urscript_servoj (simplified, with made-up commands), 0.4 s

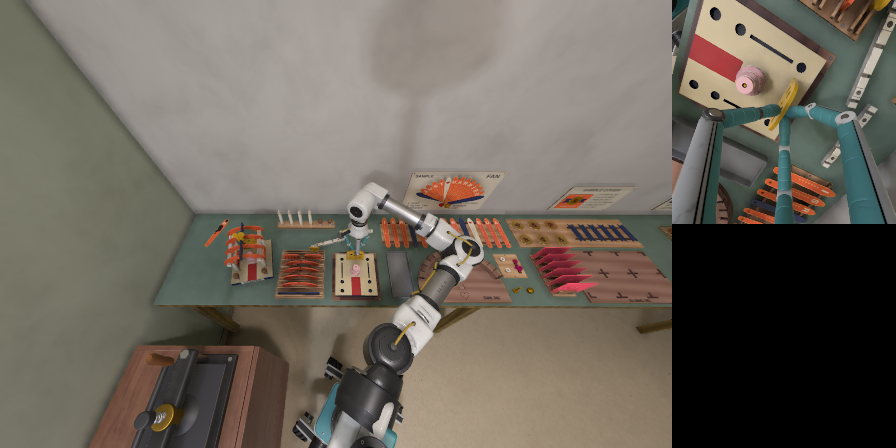R joints 101 110 -83 109 -87 101 -121, 306 -545 101, -2 2 -100, 51 -86 -3, 5, tips 0 -12 199, 5 5 198, -6 5 199. Torso joints 249. Base. Head -59 53. Camera 126 -75 965, 31 -51 -80, -86 -51 0
servoj([1.7629, 1.9146, -1.4569, 1.9009, -1.5192, 1.7564, -2.1112])
rq_move(247)
set_thumb([0.000, -0.012, 0.199])
set_index([0.005, 0.005, 0.198])
set_middle([-0.006, 0.005, 0.199])
set_torso([0.249])
set_base([0.000, 0.000, 0.0000])
set_head([-1.0349, 0.9255])

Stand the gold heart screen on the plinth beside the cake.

servoj([1.7626, 1.9147, -1.4575, 1.9019, -1.5195, 1.7556, -2.1103])
rq_move(234)
set_thumb([0.000, -0.015, 0.199])
set_index([0.011, 0.008, 0.198])
set_middle([-0.012, 0.008, 0.199])
set_base([0.000, 0.000, -0.0001])
set_head([-1.0331, 0.9251])
